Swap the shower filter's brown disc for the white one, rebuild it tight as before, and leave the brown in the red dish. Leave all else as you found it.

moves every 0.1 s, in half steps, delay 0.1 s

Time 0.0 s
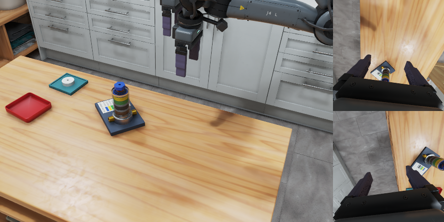C538 R505634540500600500460500408094e590590570 L515630468500600500460500408094e603585449

hold
B503500506
B510500521
B518500538
B523500549
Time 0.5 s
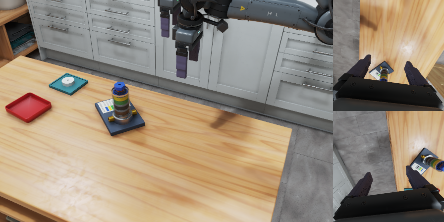C538 R502634537500600500464500407094e587590570 L515630465500600500464500407094e603585450

B524500549
B519500539
B510500521
B505499512
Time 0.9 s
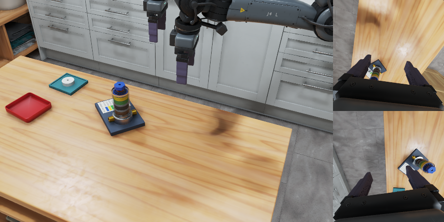C538 R491634527500600500476500403094e571590571 L513630458500600500476500403094e603585454

B509498522
B517497539
B523496549
B523496549
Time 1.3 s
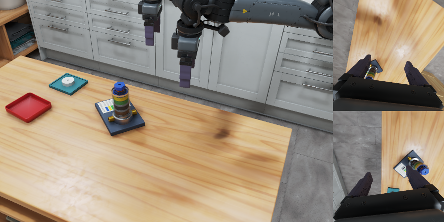C538 R486634521500600500485500401094e563590571 L514630454500600500485500401094e604585457

B518497538
B509498519
B505498512
B509496523
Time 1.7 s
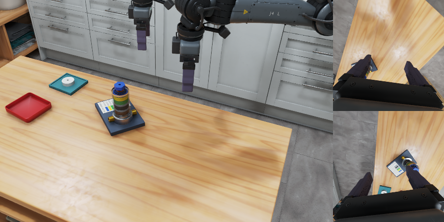C538 R480634514500600500494500400094e550590571 L515630450500600500494500400094e604585462

B517494541
B522492550
B521492548
B516494536
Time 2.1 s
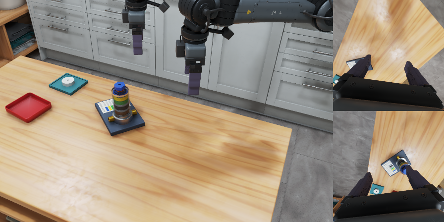C538 R475634505500600500507500400094e539590571 L517630445500600500507500400094e604585468

B508497518
B505497513
B509494524
B516490541
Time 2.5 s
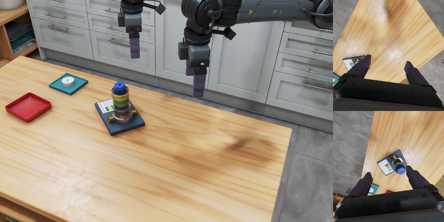C538 R473634500500600500514500401094e531590570 L519630444500600500514500401094e603585473

B521488550
B520489548
B515492535
B507496518
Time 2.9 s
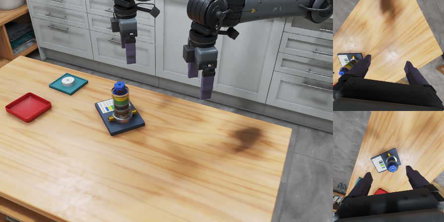C538 R469634491500600500527500404094e517590568 L522630441500600500527500404094e602585481

B504496513
B508492525
B515487541
B519485549
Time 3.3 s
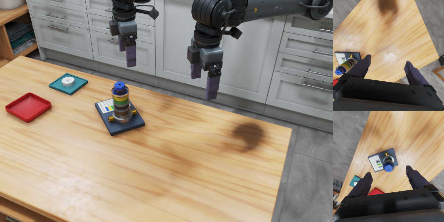C538 R468634486500600500534500406094e511590566 L525630441500600500534500406094e602585486

B518486547
B513489534
B506495517
B504495513
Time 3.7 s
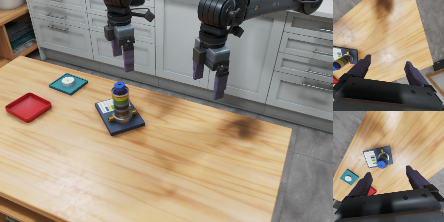C538 R466634479500600500545500411094e498590563 L528630441500600500545500411094e599585496

B507490526
B513484543
B516481550
B514483546
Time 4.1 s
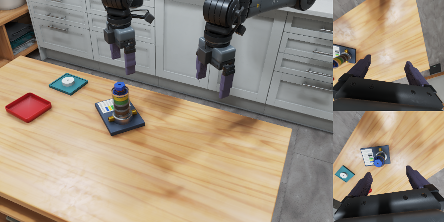C538 R466634475500600500553500415094e491590562 L532630442500600500553500415094e597585502

B509488532
B504495514
hold
hold
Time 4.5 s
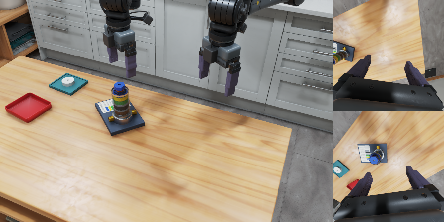C538 R466634471500600500560500420094e483590559 L534630444500600500560500420094e594585510

hold
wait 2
R498500499
R496496492498498503500
R491492481491496508500
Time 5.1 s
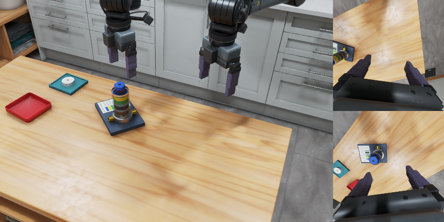C538 R466634471500600500560500420094e483590559 L534630444500600500560500420094e594585510

R485488469485492514500
R482480457479488519500
R482472444473486523500
R485466437468482523500
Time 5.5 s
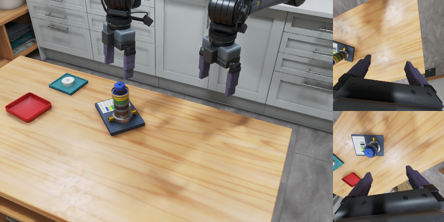C538 R464631464490599489564498424094e479589559 L534630444500600500560500420094e594585510

R491456428462476524500
R503450425458472526500e447490508
R520444423457466525500e437486508
R539442427455460521500e434482506
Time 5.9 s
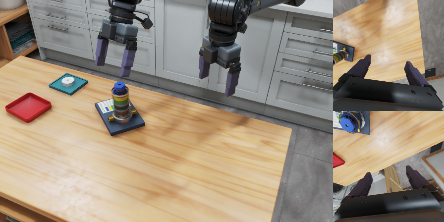C538 R462622449477589460577492437094e469588560 L534630444500600500560500420094e594585510

R563440435454454516500e431476506
R588442448456448510500e424468501
R608446465462442502500e420456493
R613458489473442493500e420446483
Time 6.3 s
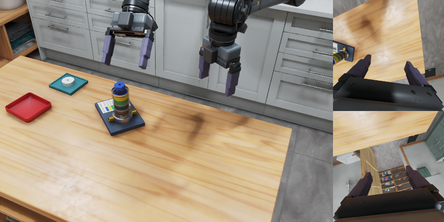C538 R475609435486566427595487471094e454582560 L534630444500600500560500420094e594585510

R604474510488448486500e423436473
R586490528505456484500e429430465
R564502542518464486500e438424459
R538514553528470489500e444418458
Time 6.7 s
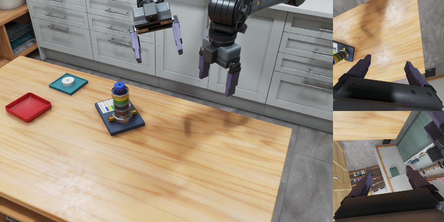C538 R498603436521558421597478510094e437569555 L534630444500600500560500420094e594585510

R514524562535478493500e450414460
R489530572541488498500e456412462
R467532578546494504500e463412466
R446530580548502508500e470412470
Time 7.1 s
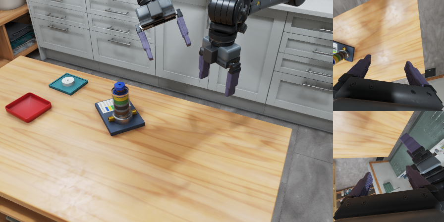C538 R502607449536573442593469519094e426551546 L534630444500600500560500420094e594585510

R430524578548508513500e475412474
R420518578547514517500e483420475
R414508573543518519500e487424481
R414500566539522518500e489426484
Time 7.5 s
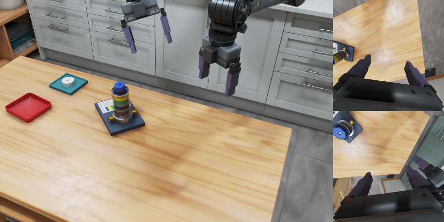C538 R487613467526591469596473503094e420533541 L534630444500600500560500420094e594585510

R418494561535522521500e494436488
R425490554527522520500e497448490
R435486544521520518500e499456492
R448486534518516516500e499464494
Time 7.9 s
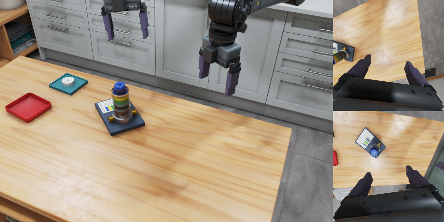C538 R470612480510599490598489483094e418519540 L534630443500600500560500420094e594584510

R463488523513512512500e501474496
R478494513508508506500e502484497
R491496506
hold
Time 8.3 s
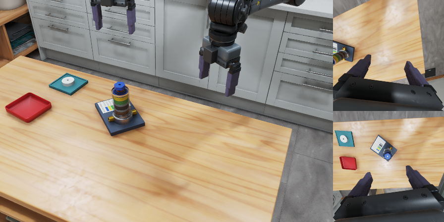C538 R461610486501600500596499473094e418514539 L534630444500600500560500420094e594584510

hold
R500500500
L497500500
L491500498499504502500
L480498497495510504500e502508491
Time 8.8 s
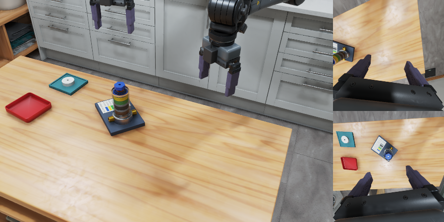C538 R461610486501600500596499473094e418513539 L534630444500600500560500420094e594584510

L467498498492514507500e505508484
L454498498491520508500e504506478
L441496499489526512500e501504476
L432494502486530512500e501506471
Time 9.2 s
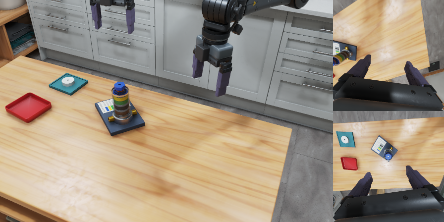C538 R461610486501600500596499473094e418514539 L527630443495600495551498414094e594585507

L422492507485536514500e502506467
L415492514481540516500e503506462
L412490522480544517500e502506460
L411488534478548516500
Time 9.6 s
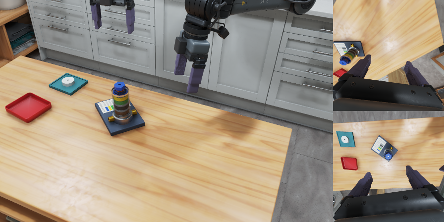C538 R461610486501600500596499473094e418514539 L510628444483597486527491404094e595587499

L409488542477550518500
L415490554477554518500e501502461
L423490567474556518500e503500452
L435494574473556517500e504496448
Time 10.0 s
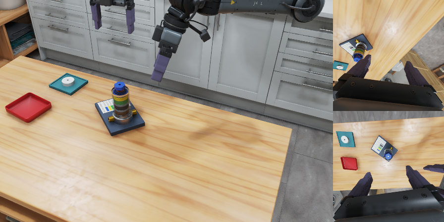C538 R461610486501600500596500473094e418514539 L491626454464591480491475404094e596588487

L450498585473558517500e507492450
L465502591471558516500e510488446
L483508594472558514500e510484443
L500514594473558513500e512480439
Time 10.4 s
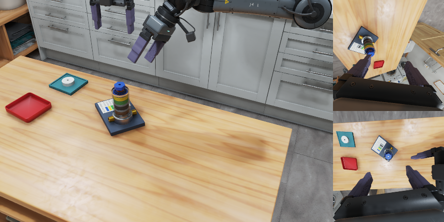C538 R461610486501600500596499473094e418514539 L479625471445581480457452424094e597586474

L518520590473556513500e512478437
L520520577465560514500e504478431
L496514549446572522500e481480424
L466506519430576528500e463484423
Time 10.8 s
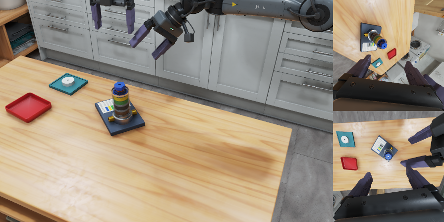C538 R461610486501600500596499473094e418514539 L481629490431571490436433462094e599582460

L457504501423574530500e453484426
L464504496422570532500e455480430
L476506489423564530500e460476436
R500500500 L484506488427558528500e464472441
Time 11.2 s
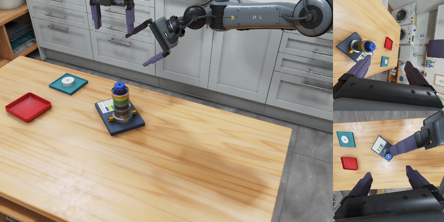C538 R461610486501600500596499473094e418514539 L474631492414551499453421540094e590578444

L492508484433554527500e468470446
L500508480437548525500e474470451
L504508478442542524500e478472459
L507508478449536522500e479474465
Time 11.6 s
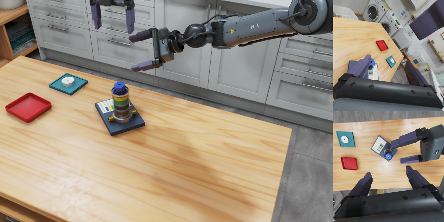C538 R461610486501600500596499473094e418514539 L472632489407535514494450587094e583572432

L508508476456530520500e483476470
L508508479463526517500e486478475
L509506482469522515500e490482480
L506504485476516512500e493486485
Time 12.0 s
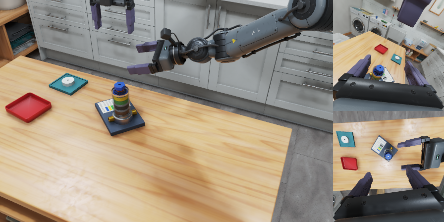C538 R461610486501600500596499473094e418514539 L474634484407528525522485596094e579566426

L506502489482512507500
L505502494490506503500
hold
hold
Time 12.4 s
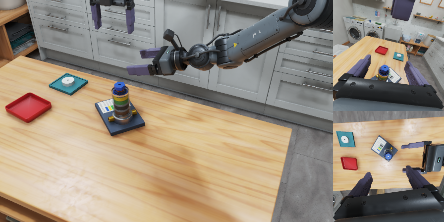C538 R461610486501600500596499473094e418514539 L475634481408526530531500595094e578564423

L500500500500500500500
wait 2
R500506500 L500506500
R500518500e502514497 L500516500e497516500
R500530500e501528498 L499528502e498532499
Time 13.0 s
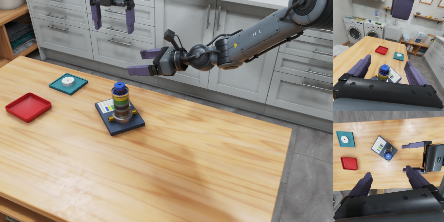C538 R461610486501600500596499473094e418514539 L475635481408526530531500595094e578564423

R500540500e501540498 L500540500e498542499
R500548500e501546498 L500548500e498546503
R500548500e501546498 L500548500e498546503
R499546502e501546498 L500546500e499544502
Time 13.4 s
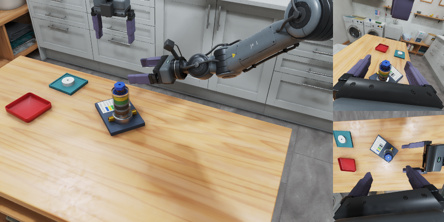C538 R461619486501600500596500473094e418522539 L475644481408526530531500595094e578573423

R500542500e500544500 L498542499e500542500
R500540500e501542498 L500542500e500542500
R500540500e501540498 L500542500e500542500
R500540500e501540498 L500540500e500540500
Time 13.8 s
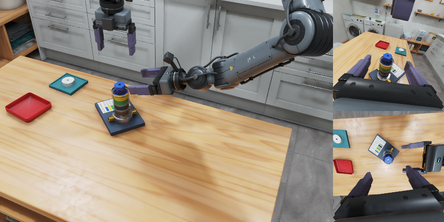C538 R461629486501600500596500473094e418532539 L475654481408526530531500595094e578582424

R500540500e501540498 L500538500e500540500
R500542500e501542498 L500540500e500542500
R500542500e501544498 L500542500e500542500
R500540500e500542500 L500540500e500540500
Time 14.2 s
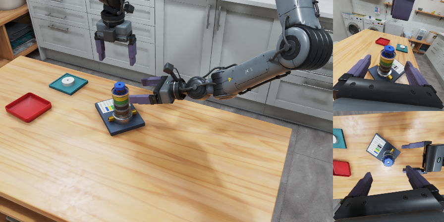C538 R461638486501600500596500473094e418541539 L475663481408526530531500595094e578591424

R500538500e500540500 L500540500e500540500
R500538500e500540500 L500538500e501540498
R500532500e500534500 L500530500e504536495
R500518500e500522500 L500518500e504524495
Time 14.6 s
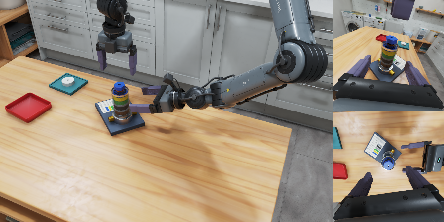C538 R461647486501600500596499473094e418550539 L475672481408526530531500595094e578600424

R500506500
hold
hold
hold
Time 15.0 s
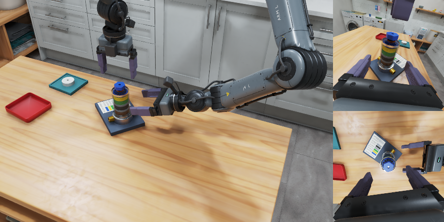C538 R461649486501600500596499473094e418552539 L475674481408526530531500595094e578603423

hold
R498522499500502503495 L478510506500500500495
R498542499500506503500 L456516512
R499550502500506500495 L448514516500500500495
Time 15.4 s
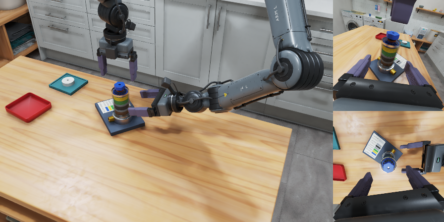C538 R461652486500600500596501472094e419554538 L472675482408526530531500595094e577604424

R498546499500504500500 L453510517
R500540500500502500495 L459506515
R500532500500500500495 L463502513500500500495
R500518500500500500495 L464500511
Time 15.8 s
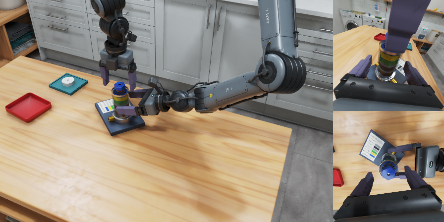C538 R461662486500600500595500469084e420560537 L462677486408526530531500595084e569609427

R500506500500500500495 L468500509
R500502500500500500495 L481500506
R500500500500500500495
R500500500500500500495
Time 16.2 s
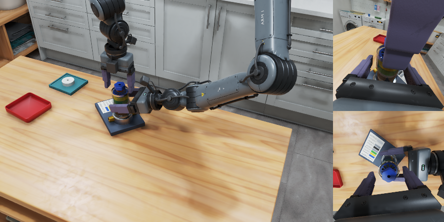C538 R460663486500600501595501469074e420562537 L456677487408526531532500595084e565611429

R500500500499500502495
R500500500499500502495 L500500500
R500500500500500500495
R500500500501500498495
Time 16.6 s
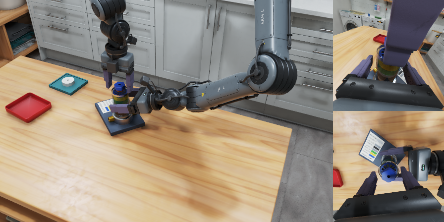C538 R460663486499600500595501469064e420562537 L456677487408526530532500595084e565611429

R500500500500500500495
R500500500500500500495 L500500500500500500495
R500500500500500500495
R500500500500500500495 L500500500500500500495
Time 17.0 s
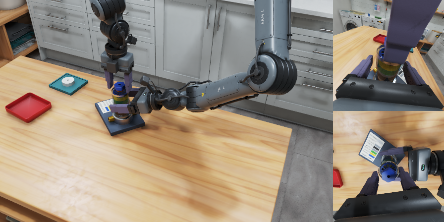C538 R460663486499600500595501469054e420562537 L456677487408526530532500595084e565611429

R500500500500500500495
R500500500500500500495 L500500500500500500495
R500500500500500500495
R500500500500500500495
